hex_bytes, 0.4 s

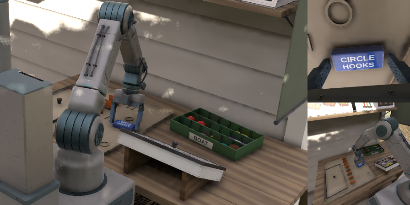R -49 870 1726, -12 96 -25, 91 0 -42, 97. Base. Camera 895, 3 41 91, 100 -7 0

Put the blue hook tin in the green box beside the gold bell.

8068077F6807AC380B1E4800800800
